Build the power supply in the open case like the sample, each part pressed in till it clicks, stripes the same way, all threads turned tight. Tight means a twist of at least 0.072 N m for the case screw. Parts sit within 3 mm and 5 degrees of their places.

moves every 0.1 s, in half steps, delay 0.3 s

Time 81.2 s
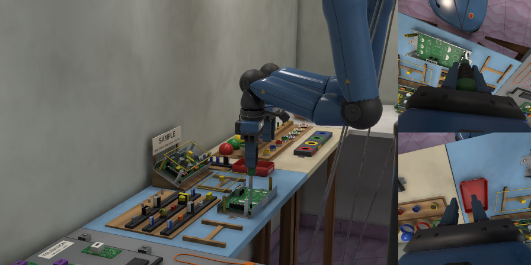C515 R558637755500600500458500409032e625580712 L534628651499600500474500403031e595577599

L500500502502596500500
L500500500502598500500
L500500502502600500500
L501500506500600500500
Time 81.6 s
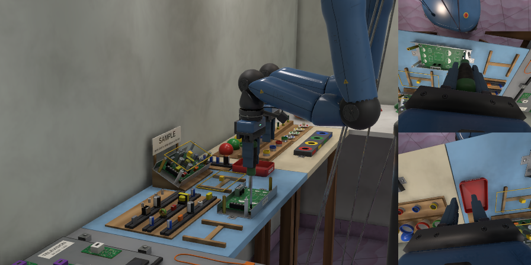C515 R558637755500600500458500409032e625580712 L534628651500600500445500416031e595577600

L501500506500600500500
L501500504502600500500
L502498500504598499500
L502498502504598499500
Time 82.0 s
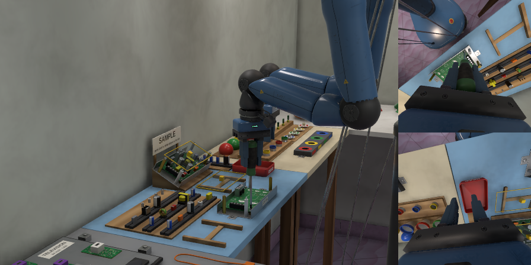C515 R558637755500600500458500409032e625580712 L534628651500600499403500477031e594577600

L503498504502600500500
L503498504502600500500
L502498500504598499500
L504498499504598499500
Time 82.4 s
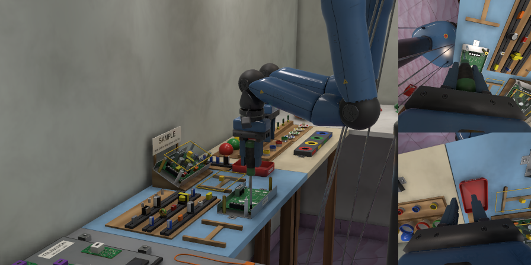C515 R558637755500600500458500409032e625580712 L534628651500600500414501551031e594577600

L504500501502600500500
L504500501502594500500
R500500500 L502500502502558498500
hold
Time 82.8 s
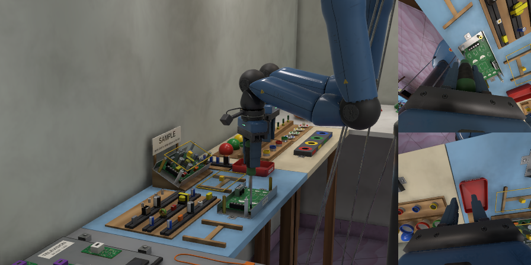C515 R558637755500600500458500409032e625580712 L535628651500600500473500596031e595577599

hold
hold
L502496502
L502494500504492499500
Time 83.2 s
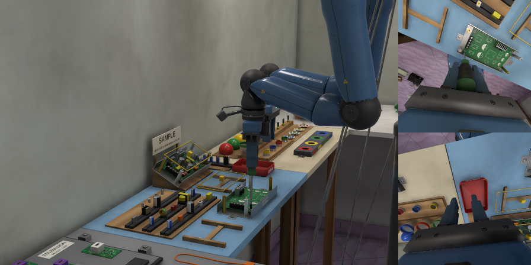C515 R558637755500600500458500409032e625580712 L535628651500600499518501598031e594577599

L500496502502454500500
L500498502500412500500
L498498500500396500500
L498498500500392500500
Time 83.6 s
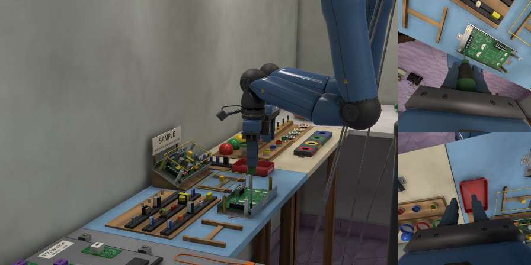C515 R558637755500600500458500409032e625580712 L535627651500600500516500599031e595577599

L498498500500392500500
L498500500500392500500
L498500498500392500500
L496498499500392498500
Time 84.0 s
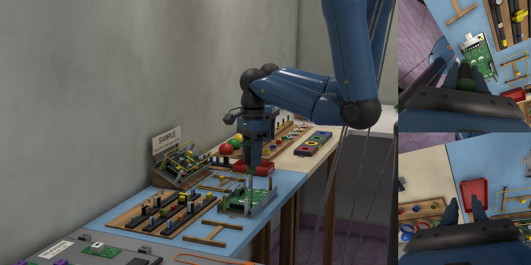C515 R558637755500600500458500409032e625580712 L535627652500600500445500584031e595577599

L498498498500392498500
L500500498500394500500
L499500496500394500500
L501500496500392500500
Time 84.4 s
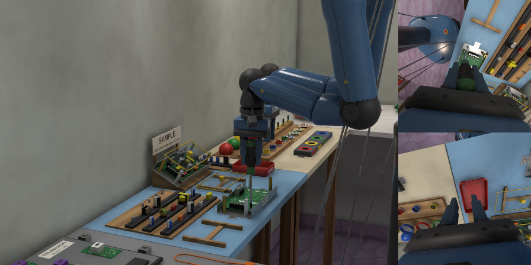C515 R558637755500600500458500409032e625580712 L534627652500600500401500516031e594577600

L502498498500392500500
L502498498500392500500
L500500498500392498500
L500500498500392498500
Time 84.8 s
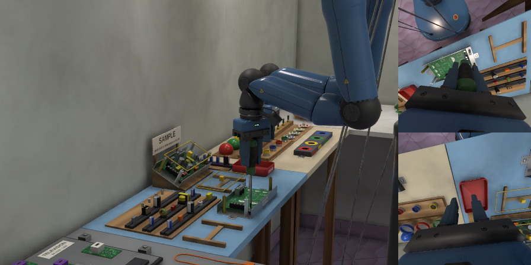C515 R558637755500600500458500409032e625580712 L534627651500600501422500438031e595577600

L502498498500392500500
L502498498500392500500
L504500499500394500500
L504500499500394500500
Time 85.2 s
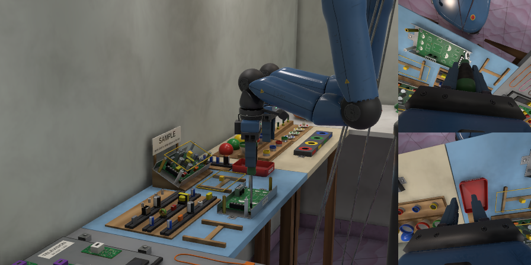C515 R558637755500600500458500409032e625580712 L534627650501600500493500400031e595577600

L502498502500392500500
L502498502500392500500
L502500502500392500500
L502500502500400500500
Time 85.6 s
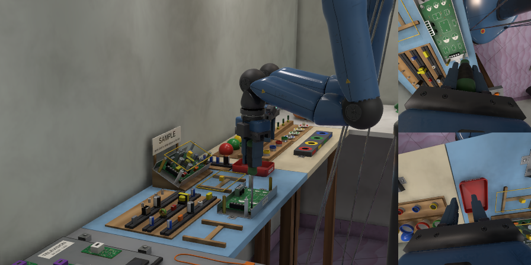C515 R558637755500600500458500409032e625580712 L535627650500600500568500427031e596576599

L502502502500438500500
L502504500500486500500
L500504498500544500500
L496504499500588498500
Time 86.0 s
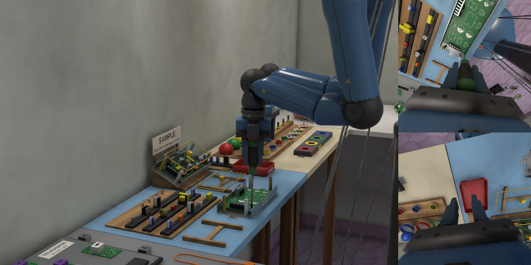C515 R558637755500600500458500409032e625580712 L535627651500600500600500499031e596576599

L497504496500606500500
L498504498500610500500
L498504500498610500500
L496504501498610500500
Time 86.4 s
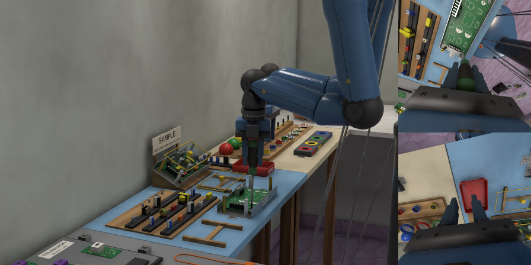C515 R558637755500600500458500409032e625580712 L535627651500600501597500475031e595577599

L496504499500610500500
L498504498500610502500
L498504498500610502500
L498504498500610502500
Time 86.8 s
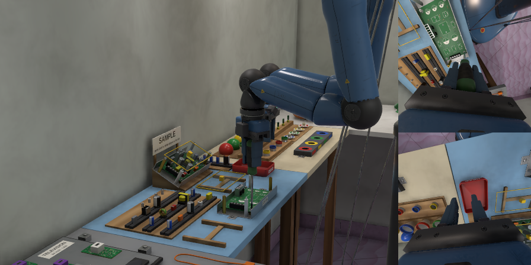C515 R558637755500600500458500409032e625580712 L535627651501600500547500412031e595577599

L498504500498610502500
L498504502498610502500
L498504502498610502500
L500504500500610502500
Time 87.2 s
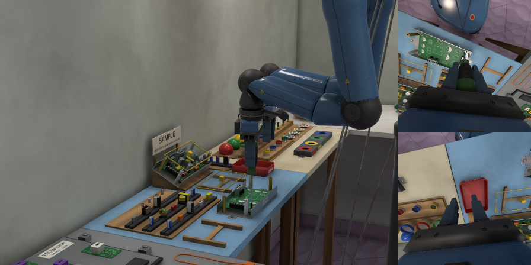C515 R558637755500600500458500409032e625580712 L534627651501600501466501406031e595577600

L500504500500610502500
L498504502500610500500
L498504502500610500500
L502504500502610502500
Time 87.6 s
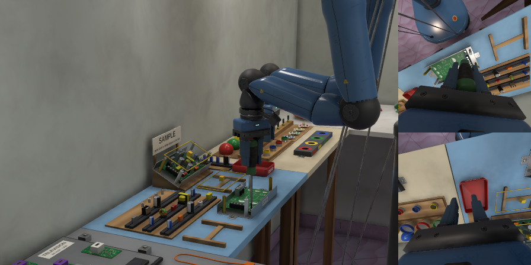C515 R558637755500600500458500409032e625580712 L534627651501600500408501461031e594577600

L502504500502610502500
L504504501500610502500
L504504501500610502500
L502502498502610500500
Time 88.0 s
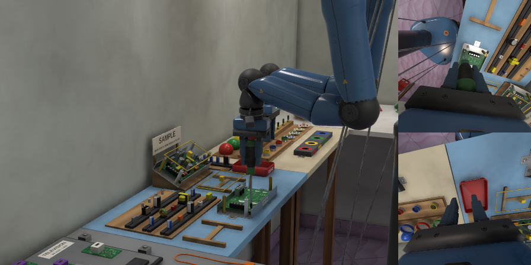C515 R558637755500600500458500409032e625580712 L534627652501600500409501541031e594577600

L500502498502610498500
L504502499500602500500
L502502502500562500500
L500502500502520498500
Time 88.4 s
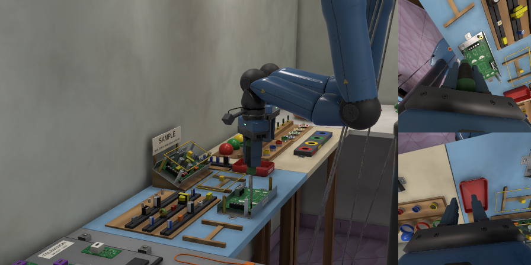C515 R558637755500600500458500409032e625580712 L535627652500600500469500595031e594577599

hold
L502502500502500500500
hold
L502500502
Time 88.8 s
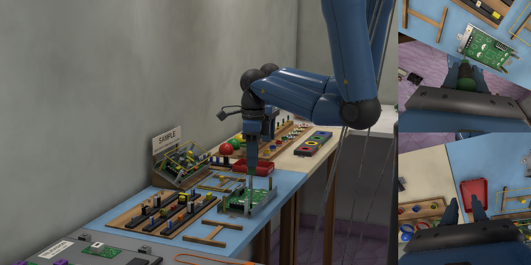C515 R558637755500600500458500409032e625580712 L535627651500600499518501598031e594577599

L502498502
L500494500502492498500
L498494500502454498500
L498496502500412500500
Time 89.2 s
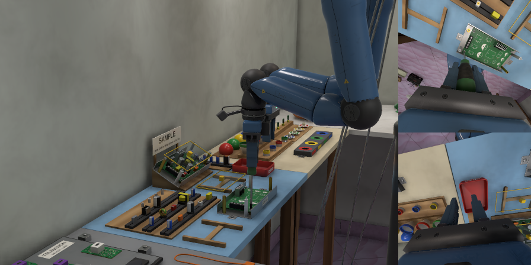C515 R558637755500600500458500409032e625580712 L535627651499600500518500598031e595577599

L498498502498396500500
L498500500500392500500
L498500500500392500500
L500498498500392500500
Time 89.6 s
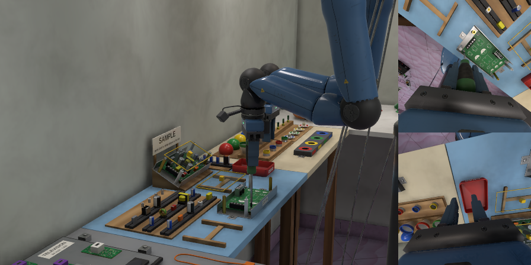C515 R558637755500600500458500409032e625580712 L535627652500600500483500599031e595577599

L500498498500392500500
L500500498500392500500
L496500499500394498500
L496500499500394498500
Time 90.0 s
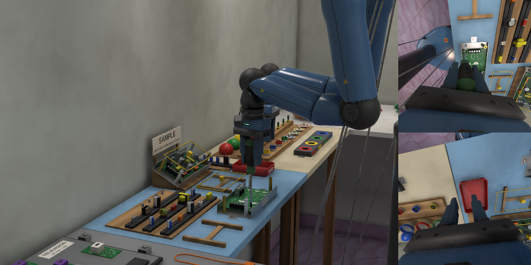C515 R558637755500600500458500409032e625580712 L535627652500600500416500554031e594577599

L500498498500392500500
L501498496500392500500
L502500498500392500500
L502500498500392500500
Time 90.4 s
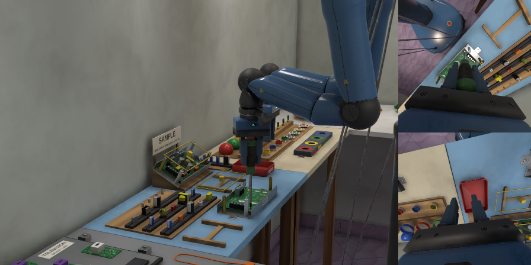C515 R558637755500600500458500409032e625580712 L534627651501600500403501475031e594577600

L502498498500392500500
L502498498500394500500
L500500498500392498500
L500500500500392498500
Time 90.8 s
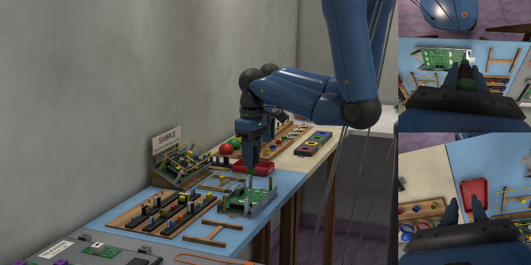C515 R558637755500600500458500409032e625580712 L534627651500600500453500411031e595577599

L504498499500392500500
L504498499500394500500
L502500500500394500500
L502500500500392500500
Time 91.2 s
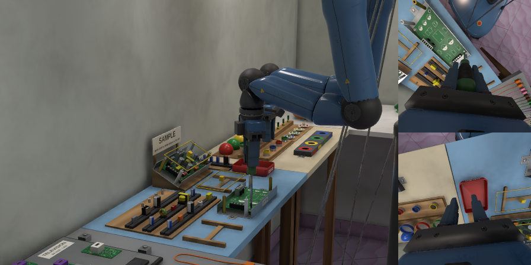C515 R558637755500600500458500409032e625580712 L534627650501600500534500406031e595577600

L504500501500392500500
L502498502500400500500
L500502502500438500500
L500504500500486500500
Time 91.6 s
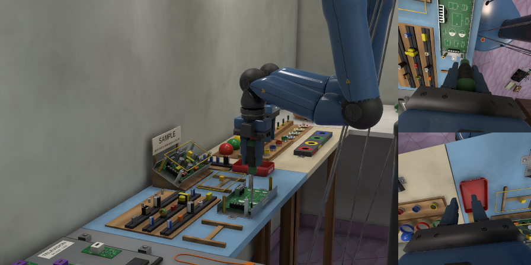C515 R558637755500600500458500409032e625580712 L535627650500600500592500461031e596576599

L500502500500542500500
L498502500500588500500
L498502498500606500500
L496502499500606500500
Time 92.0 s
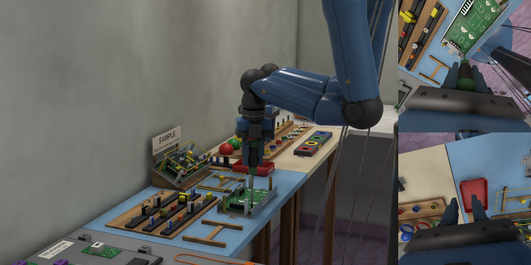C515 R558637755500600500458500409032e625580712 L535627650500600500600500506031e596576599

L496502499500606500500
L498502498500608502500
L498502500500608502500
L498502498500608502500
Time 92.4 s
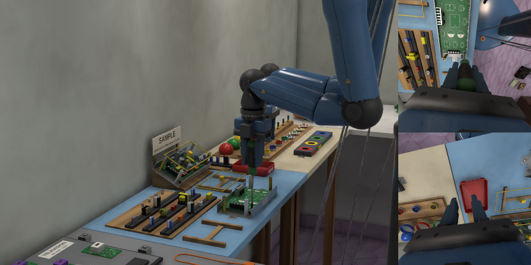C515 R558637755500600500458500409032e625580712 L535627650501600501578500438031e595577599

L498502500500608502500
L498502500500608502500
L496502503498608500500
L498502502498608502500
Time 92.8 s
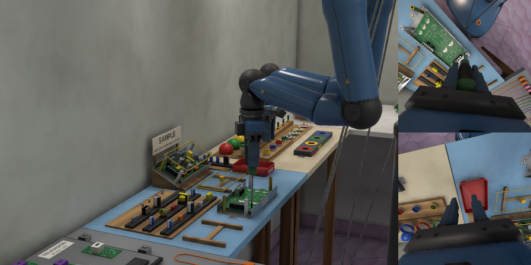C515 R558637755500600500458500409032e625580712 L534627651501600501507501400031e595577599

L498502502500608502500
L500498502500608500500
L500498502502608500500
L500500502502608500500
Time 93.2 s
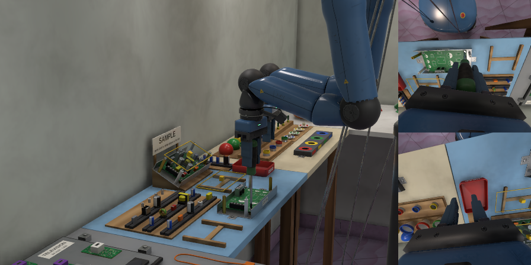C515 R558637755500600500458500409032e625580712 L534627651500600500431500428031e595577600

L503500504500608500500
L503500504500608500500
L502500502502606500500
L502500500502606500500
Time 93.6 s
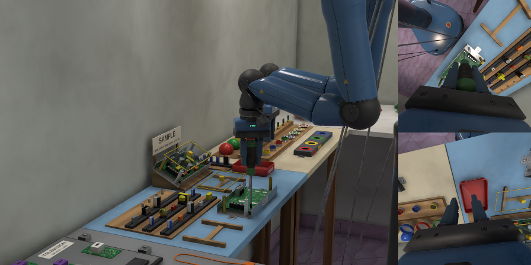C515 R558637755500600500458500409032e625580712 L534627651501600500400501502031e594577600

L502500502502608500500
L502500500502608500500
L504500499502608500500
L504498499502600500500
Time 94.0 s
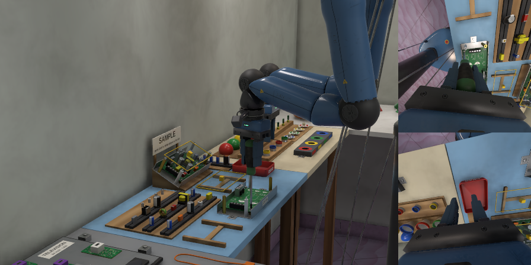C515 R558637755500600500458500409032e625580712 L535627652500600500434501575031e594577599

L502498500502562500500
L502500500
hold
hold
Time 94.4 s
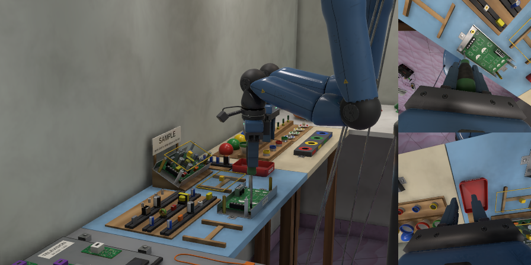C515 R558637755500600500458500409032e625580712 L535627651500600500509500600031e595577599

L500496500
L500494500500494498500
L500494502500454500500
L498498502500412500500
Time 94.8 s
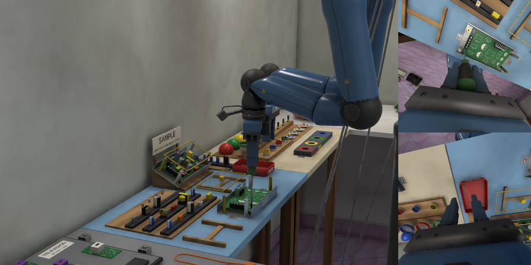C515 R558637755500600500458500409032e625580712 L535627651500600500517500598031e595577599

L498500500500396500500
L498498500500394500500
L498498500500394500500
L498500500500392500500
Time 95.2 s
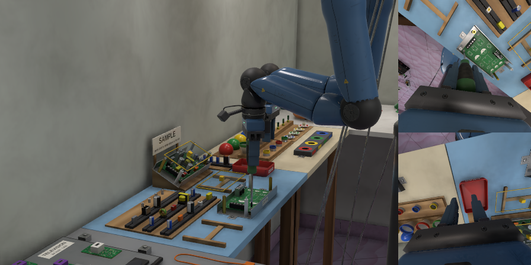C515 R558637755500600500458500409032e625580712 L535627652500600500483500599031e595577599

L496500499500392498500
L496498499500392498500
L500498498500392500500
L500500500498392500500
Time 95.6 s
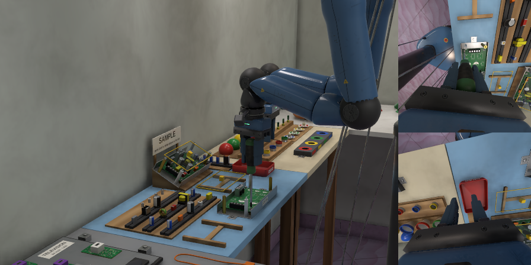C515 R558637755500600500458500409032e625580712 L535627652500600500416500554031e594577599

L501500496500392500500
L499498496500394500500
L502498498500394500500
L502500498500392500500
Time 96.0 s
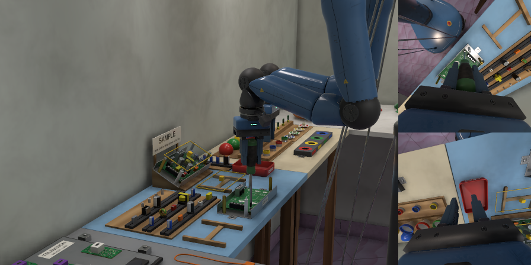C515 R558637755500600500458500409032e625580712 L534627652500600500403500474031e594577600

L502500498500392500500
L502498498500392500500
L502498500500392500500
L502500500500392500500
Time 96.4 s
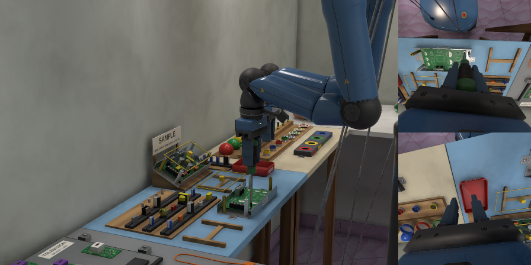C515 R558637755500600500458500409032e625580712 L534627651500600500453500412031e595577599

L502500500500392500500
L502498500500394500500
L502498500500392500500
L502500502500392500500
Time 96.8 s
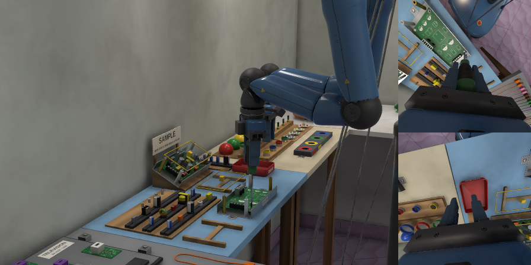C515 R558637755500600500458500409032e625580712 L535626651500600500534500406031e595577599

L502500502500392500500
L502500502500400500500
L502502500500438500500
L500504500500488500500
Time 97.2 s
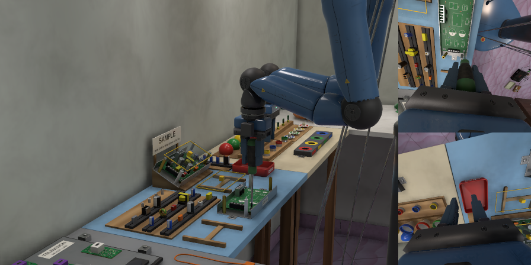C515 R558637755500600500458500409032e625580712 L535627651500600500592500461031e595577599

L498502498502544500500
L498500498502586500500
L500500498500604502500
L500500498500608502500
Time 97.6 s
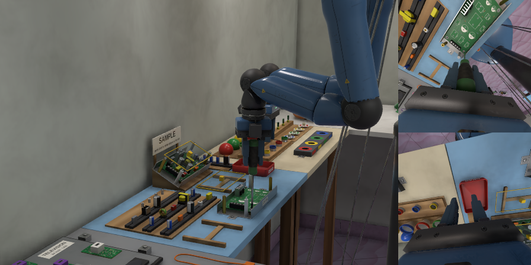C515 R558637755500600500458500409032e625580712 L535627651500600500600500506031e595577599

L496500499500608500500
L496500501498606500500
L496500501500606500500
L498500502500608500500
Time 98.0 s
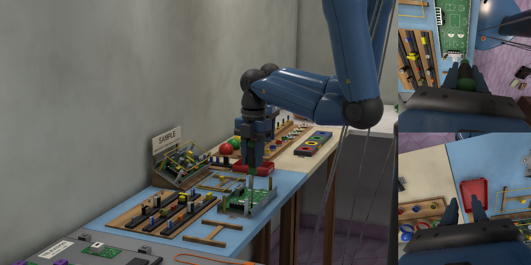C515 R558637755500600500458500409032e625580712 L535627650500600501578501437031e596576599

L498498502500608500500
L498498502500608500500
L500500502500608500500
L500500502500608500500
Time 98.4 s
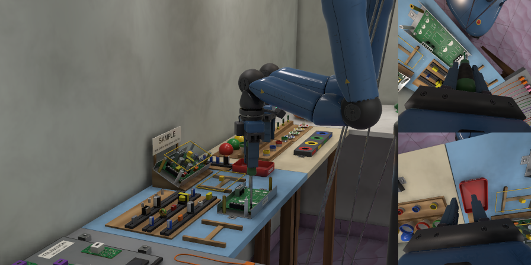C515 R558637755500600500458500409032e625580712 L534627651500600500507500400031e595577599

L500498502500608500500
L500498502500608500500
L501500504500608500500
L503500504500606500500
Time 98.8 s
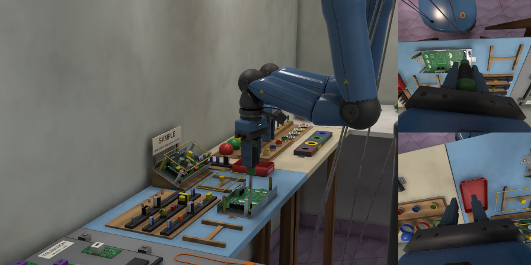C515 R558637755500600500458500409032e625580712 L534627651500600500431500428031e594577600

L502498500502608500500
L502500500502608500500
L502500502500606500500
L502500502500608500500
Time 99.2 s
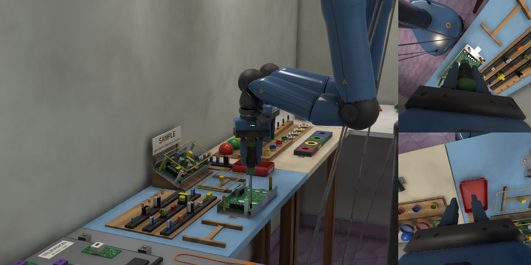C515 R558637755500600500458500409032e625580712 L534627652500600499400500502031e594577600

L502498500502608500500
L502500500502608500500
L502500498502608500500
L504500497502600502500
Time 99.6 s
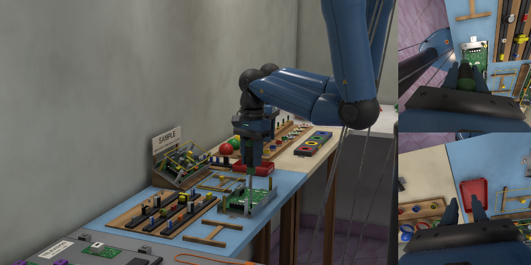C515 R558637755500600500458500409032e625580712 L535627652500600499434501575031e594577600

L504500499500562502500
L502500500500520500500
hold
hold
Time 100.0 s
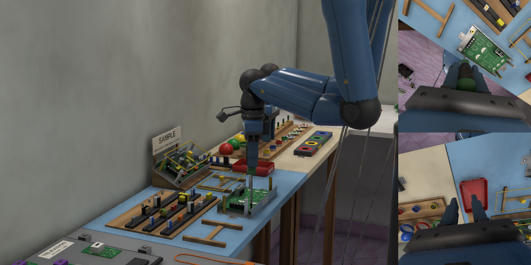C515 R558637755500600500458500409032e625580712 L535627651500600500509500600031e595577599

L500496498
L495494497500492498500
L496494499500454500500
L498498500500414500500
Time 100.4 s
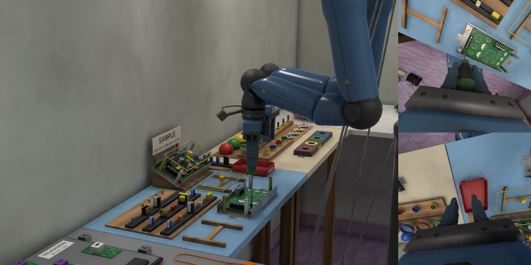C515 R558637755500600500458500409032e625580712 L535627651500600500518500598031e595577599

L500500500500396500500
L500500500500394500500
L502498500500394500500
L500498500500392500500
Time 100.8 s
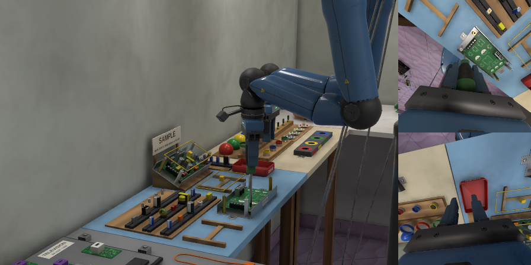C515 R558637755500600500458500409032e625580712 L535626651500600501483500599031e595577599

L496498501500392498500
L496500501500392498500
L500500502498392500500
L502500500498392500500
